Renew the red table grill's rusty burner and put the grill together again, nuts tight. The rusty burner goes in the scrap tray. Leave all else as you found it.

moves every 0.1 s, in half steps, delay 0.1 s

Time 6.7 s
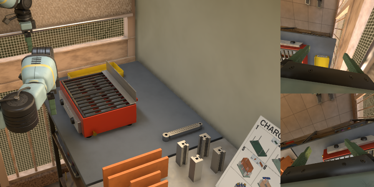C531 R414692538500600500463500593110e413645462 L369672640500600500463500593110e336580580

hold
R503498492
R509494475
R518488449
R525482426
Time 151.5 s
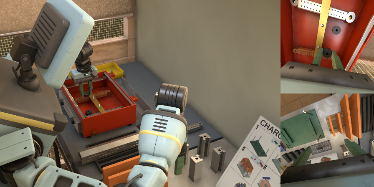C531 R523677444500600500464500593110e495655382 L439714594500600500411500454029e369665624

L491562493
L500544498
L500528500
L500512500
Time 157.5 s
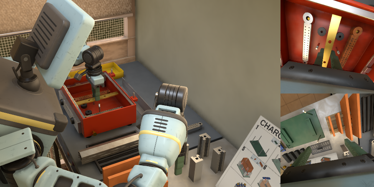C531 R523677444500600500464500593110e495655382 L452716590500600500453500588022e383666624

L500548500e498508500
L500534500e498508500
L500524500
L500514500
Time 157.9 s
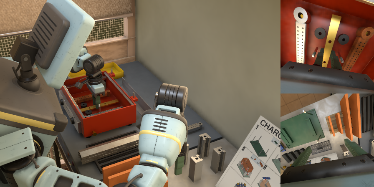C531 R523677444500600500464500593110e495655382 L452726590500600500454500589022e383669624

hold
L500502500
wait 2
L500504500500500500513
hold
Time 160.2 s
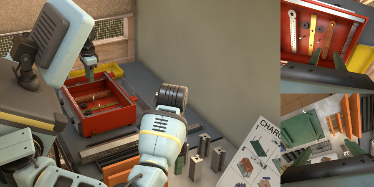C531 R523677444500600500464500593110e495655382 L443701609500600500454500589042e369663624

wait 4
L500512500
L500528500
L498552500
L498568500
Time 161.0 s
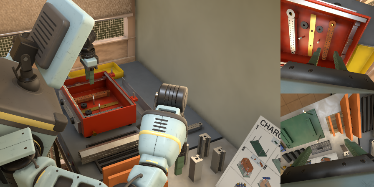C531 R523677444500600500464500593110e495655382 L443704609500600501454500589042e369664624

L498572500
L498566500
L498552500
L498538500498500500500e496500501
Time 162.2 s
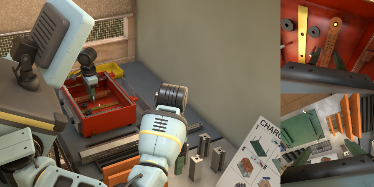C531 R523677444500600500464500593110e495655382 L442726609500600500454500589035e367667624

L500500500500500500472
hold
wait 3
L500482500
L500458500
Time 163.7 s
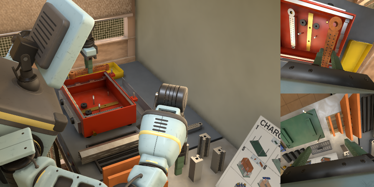C531 R523677444500600500464500593110e495655382 L442692617501600500454500589026e369662624

L499496615e504496499
Re498500500 L499502615502498502500e510498501
L499502615502496500500e520496501
L501502617e530496500
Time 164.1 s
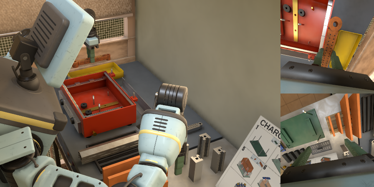C531 R523678444500600500464500593110e495655381 L441691641500600499452501588026e370661624

L501500617502498500500e540492501
L501506615
L501532603504498501500
L501564583
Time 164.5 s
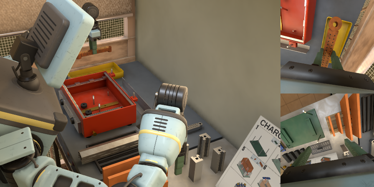C531 R523677444500600500464500593110e495655381 L441692665500600498451501587026e379659624

L500590548
L498602518502500500500
L501586504
L500558500
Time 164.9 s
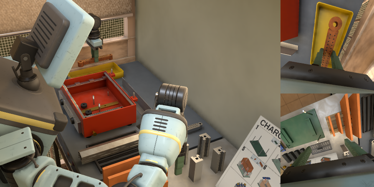C531 R523677444500600500464500593110e495655381 L440710674499600500450500587026e383664624

L500528500
L500510500
hold
hold
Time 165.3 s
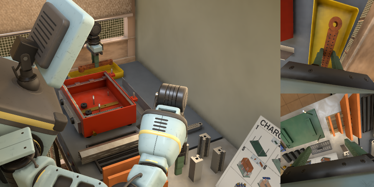C531 R523677444500600500464500593110e495655381 L440716674500600500450500587026e382667624

hold
L500510500
L500524500
L498544500e496506501
L498558500
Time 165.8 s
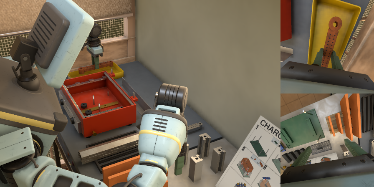C531 R523677444500600500464500593110e495655381 L441719674500600500450500587026e382667624

L500550500
L500536500498500498500
L502524500
L500516500
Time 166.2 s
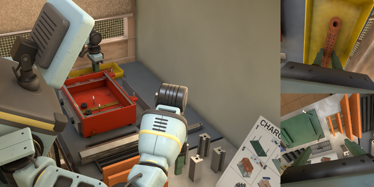C531 R523677444500600500464500593110e495655381 L440729674500600499450501587026e382670624

L500506500
hold
hold
L500502500500498500517
hold
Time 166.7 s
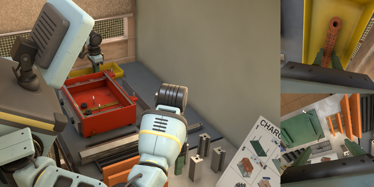C531 R523677444500600500464500593110e495655381 L440730674500600499451500587026e382670624

hold
hold
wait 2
L500482500
L500458502
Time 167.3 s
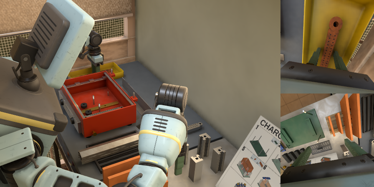C531 R523677444500600500464500593110e495655381 L440731674500600499450500586043e382671624

L500426502
L500402500
L500390500502500500500
L503390496502502500508
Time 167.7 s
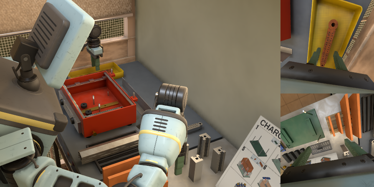C531 R523677444500600500464500593110e495655381 L440716674500600499450501586043e382667624

L519404477e514464498
L540422454502500500500
L560454432502500498500
L568484419501502496500
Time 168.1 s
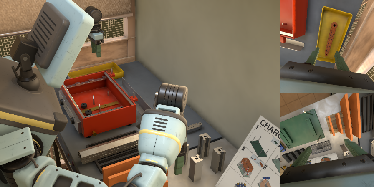C531 R523677444500600500464500593110e495655381 L445696669501600501450500587051e385660624

L572500414501502494500
L574502414501502494500
L576500414501502496500e531498494
Re502506502 L576500414501502496500e539494493
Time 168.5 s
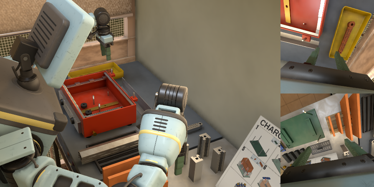C531 R523677444500600500464500593110e495655381 L460694652505600503451500587051e389660623

L574500414501502494500e541498491
L574502414501502494500e549496490
L574498416501500494500
L572500414501500496500
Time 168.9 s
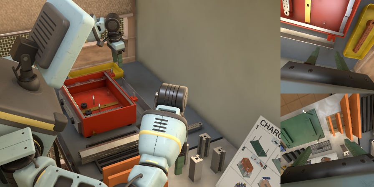C531 R523677444500600500464500593110e495655382 L476694633508600504453500588051e398659621

L574498414501502496500
L574500416501502494500
L574500416501502494500
L574500414503502494500e568492463
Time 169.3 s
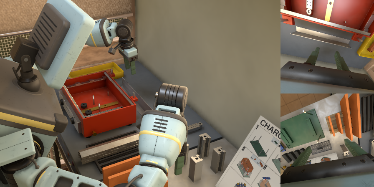C531 R523677444500600500464500593110e495656382 L492693615512599506453501588051e412659616

Re500498500 L574500414503502494500e567490459
L574500416501502494500e570490453
L572504416501502496500
L576494416503502494500
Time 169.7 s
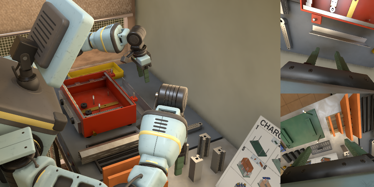C531 R523678444500600500464500593110e495656382 L508694597515599507454501589051e427658608

L574500414503502496500
L574498414503502494500
L574498414
L574500416503500494500e559488412
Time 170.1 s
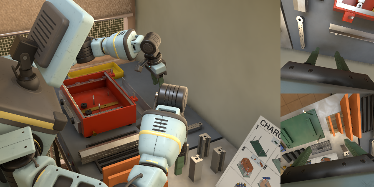C531 R523677444500600500464500593110e495655382 L525693579519598509456500590051e442657593

L574500416503502494500e554486402
L572500418503502494500e550490391
L563506427
L555520438501502496500
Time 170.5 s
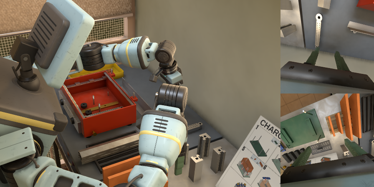C531 R523677444500600500464500593110e495656382 L540693561523597511456500590051e454654571

L541530456501502496500
L523538475
L509534493
L502518502
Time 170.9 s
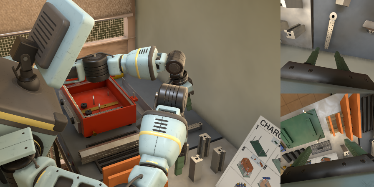C531 R523677444500600500464500593110e495656382 L549699551525596511457500590051e459656553

hold
hold
L500500500
hold
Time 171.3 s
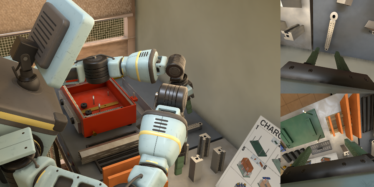C531 R523677444500600500464500593110e495656382 L549702551525596511457501590051e459658553

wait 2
L498516500500498500492
L498536500
L496562501500498500500
L494580499500496500500
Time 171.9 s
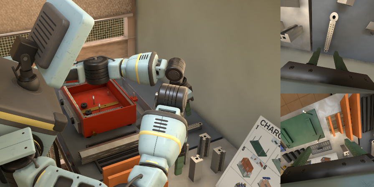C531 R523677444500600500464500593110e495656382 L549707551525596512456500590043e459660555

L494586499
L494580499500496500500
L496564501e497528506
L500548500
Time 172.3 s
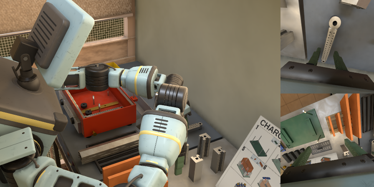C531 R523677444500600500464500593110e495656382 L548724551525596513454500589043e459670558

L500534500
L500526498
L500514500
L500506500
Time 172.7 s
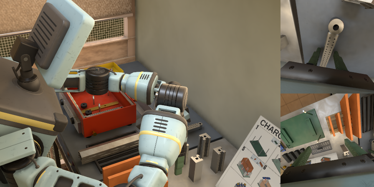C531 R523677444500600500464500593110e495656382 L548731551525596513454500589043e458673558

hold
L500500500500500500460
L500500500500500500460
L500500500500500500467
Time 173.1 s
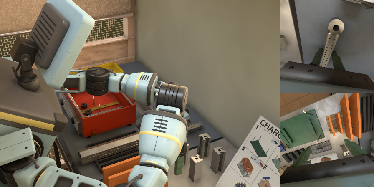C531 R523677444500600500464500593110e495656382 L548732551525596513454500589027e458674558

hold
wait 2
L500482500
L500460500
L496430502
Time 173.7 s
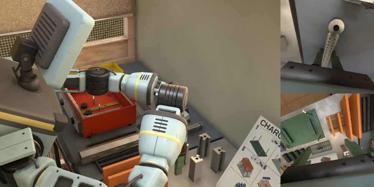C531 R523677444500600500464500593110e495656382 L548731551525596513454500589026e458673558

L491410505
L481402511
L476406513e485448542
L470408518e484450544
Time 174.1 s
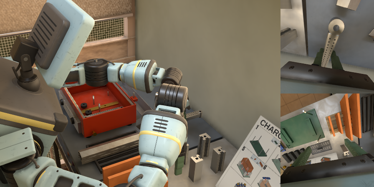C531 R523677444500600500464500593110e495656382 L546713552525596513454500589026e457665564

L464412521e482452545
L449426529
L432440537
L417468547
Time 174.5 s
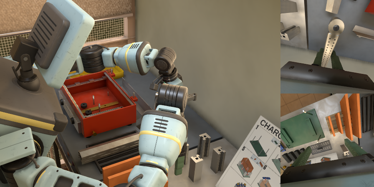C531 R523677444500600500464500593110e495656382 L538695556525596513454500589026e453655575

L408490552
L404500555
L402502555500500502500e422502587
L402504553
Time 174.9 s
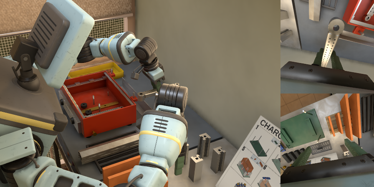C531 R523677444500600500464500593110e495656382 L519690567526596513454501589026e439655595

L402502553
L402504553
L404502553
L404502555
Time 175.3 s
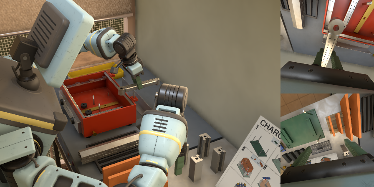C531 R523677444500600500464500593110e495655382 L498690578525596513454500589026e422656611

L404502555
L404502555
L404502553e393504532
L404502553e390502522
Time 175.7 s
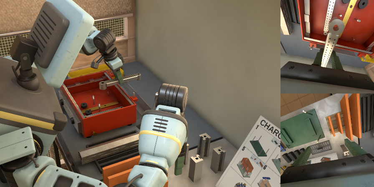C531 R523677444500600500464500593110e495655382 L477690589525596513454500589026e401659621

L406500553
L406498555
L406506553
L415524547
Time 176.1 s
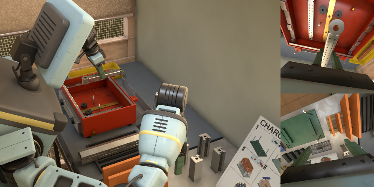C531 R523677444500600500464500593110e495656382 L457690600525596513454500589026e376660624

L430544539
L459548524
L485540508
L498524500
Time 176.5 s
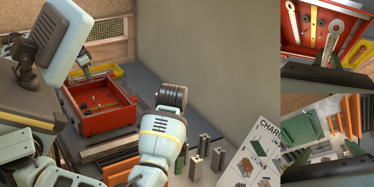C531 R523677444500600500464500593110e495656382 L442698609525596513454500589026e356663622

hold
hold
hold
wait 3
L500514500
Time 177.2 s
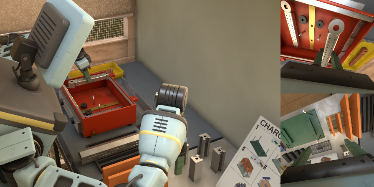C531 R523677444500600500464500593110e495656382 L442701609525596513454500589026e355664621

L502528500
L502546502
L502558502
L500562500
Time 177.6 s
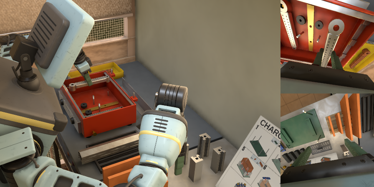C531 R523677444500600500464500593110e495656382 L442707609525596513454500589026e355664621

L500556500
L500542500
L500530500
L500522500
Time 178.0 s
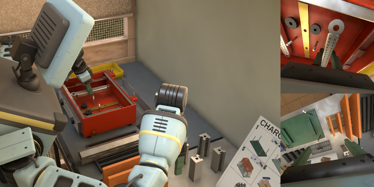C531 R523677444500600500464500593110e495656382 L442719609525596513454500589026e354666621

L500516500
hold
L500502500
hold
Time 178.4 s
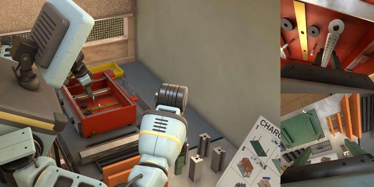C531 R523677444500600500464500593110e495656382 L442722609525596513454500589026e354666621

hold
L500506500
L500512500
L500516500
L500516498
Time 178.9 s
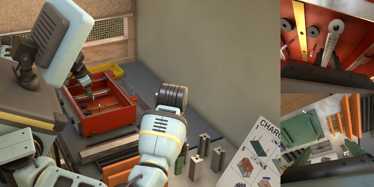C531 R523677444500600500464500593110e495656382 L442724609525596513454500589026e354666621

hold
L500502500
hold
hold
L500502500500500500517
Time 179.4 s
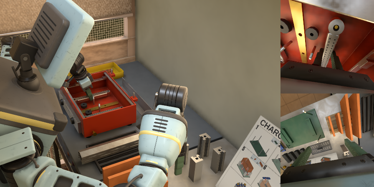C531 R523677444500600500464500593110e495656382 L442726609525596513454500589026e354666621

hold
hold
hold
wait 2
L500482500
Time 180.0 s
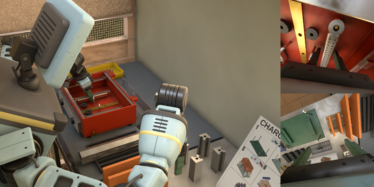C531 R523677444500600500464500593110e495656382 L442726609525596513454500589043e354666621

L502462498500500502500
L510440483497500506500
L519430463492500515493
L532446437487500526500e601494519
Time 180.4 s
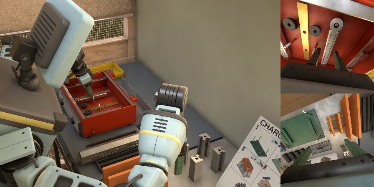C531 R523677444500600500464500593110e495656382 L443718608523597512454500589043e356666622

L542468418484500530500e623490514
L535488429487500526500
L524496451490500519500
L511498476
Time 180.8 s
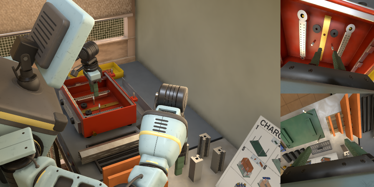C531 R524678444500600500464500593110e495656382 L450711593504600503454499589036e379665624

hold
L500500500498500500500
hold
hold
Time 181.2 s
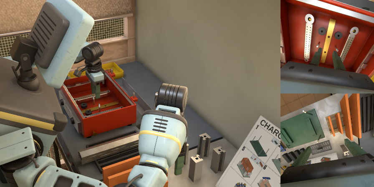C531 R523677444500600500464500593110e495656382 L452710590500600500453500588036e384665624

hold
hold
L498512500
L498526500
L500546500
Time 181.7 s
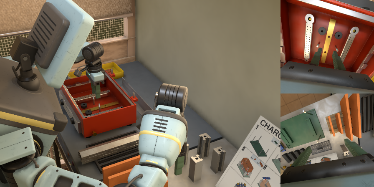C531 R523677444500600500464500593110e495656382 L452711590500600500453500588036e383665624

L500560500
L498560500
L498548500
L500534500500500498500
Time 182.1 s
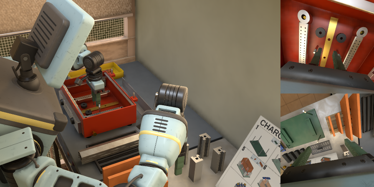C531 R523677444500600500464500593110e495656382 L452723590499600500454500589036e383669624

L500524500
L500512500
hold
hold
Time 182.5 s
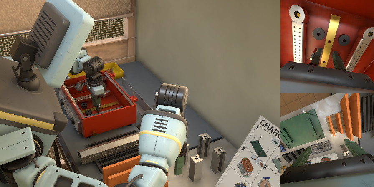C531 R523677444500600500464500593110e495656382 L451728590500600500454500589036e382671624

L500500500500500500464
hold
hold
hold
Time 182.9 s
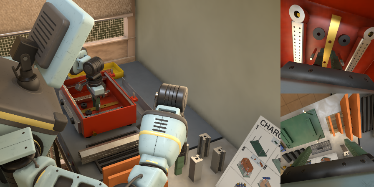C531 R523677444500600500464500593110e495656382 L452728590500600500454500589022e382671624

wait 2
L500488500
L500472500
L500450500
L500436500e504474499
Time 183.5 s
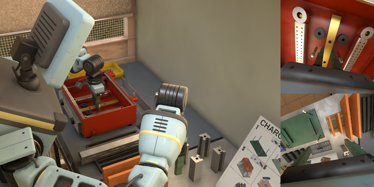C531 R523677444500600500464500593110e495656382 L451724590500600500454500589022e382670624

L502442500
L502460500502496500500
L500480500500482500500
L500492500500462500500
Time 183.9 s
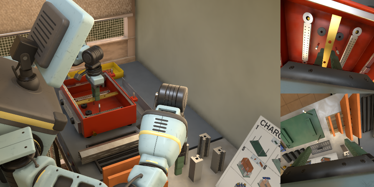C531 R523677444500600500464500593110e495655382 L452714590500600501451500587022e383666624

L500498500500430500500
L502498498500404500500
L500498498500392498500e500496500
L500500500500390498500
